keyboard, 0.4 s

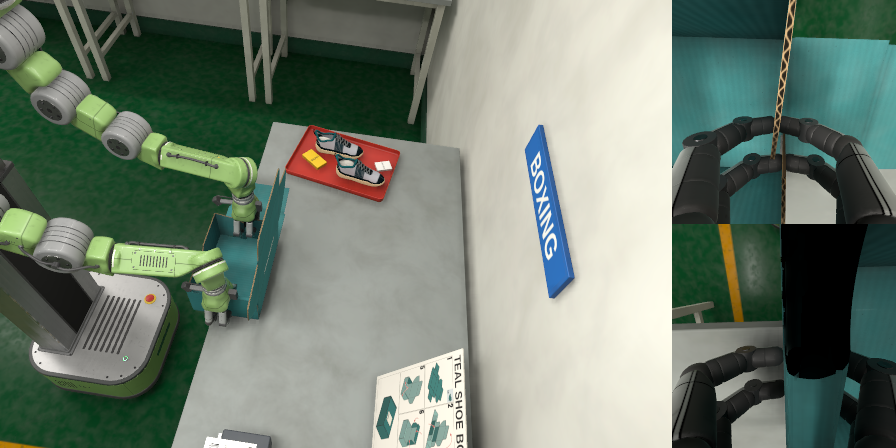R -227 1196 560, 2 100 0, 13 -1 99, 8, tips 18 -7 124, 18 17 126, -18 17 127, -18 -6 127. L -183 1160 820, 2 100 0, 13 0 99, 0, tips 18 0 138, 18 -14 136, -18 -7 130, -18 7 130. Base. Camera 2014, 6 80 59, 100 -7 0

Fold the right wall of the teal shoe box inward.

R> d2 r3 x8 thumb 0 14 -9 index 0 -26 -15 middle 0 -26 -15 ring 0 24 -18 L> thumb 0 8 3 index 0 -11 3 middle 0 -11 6 ring 0 10 5
